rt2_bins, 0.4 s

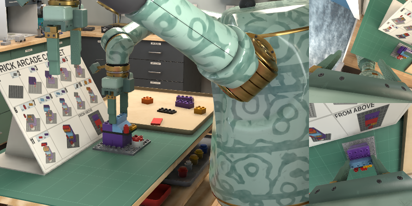R 438 -156 89, -1 0 -100, -18 -98 0, 62. L 446 217 307, 0 0 -100, 0 -100 0, 110. Base. Camera 51 1220 499, 19 -95 -25, -98 -20 1

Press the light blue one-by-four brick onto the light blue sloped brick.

0 128 128 121 129 129 128 133 128 128 128 128 128 128 0 128 128 128
